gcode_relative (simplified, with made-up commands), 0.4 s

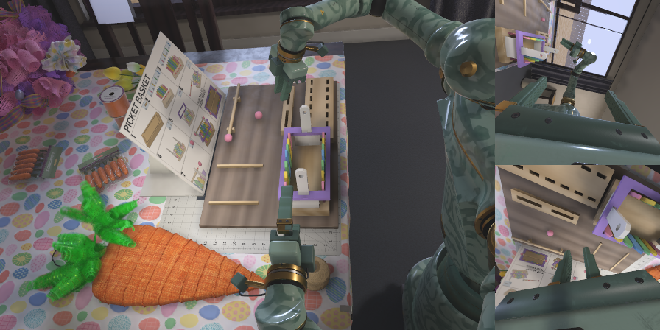R 546 -308 192, 28 0 -96, -53 83 -15, 22. L 484 159 304, 0 -100 0, 1 0 100, 110. Base. Camera 390 654 1011, 20 -64 -74, -98 -11 -16

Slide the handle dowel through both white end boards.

T1 G91 G1 X64.0 Y-35.4 Z-21.6 A-7.3 B1.6 C25.5 S22.2
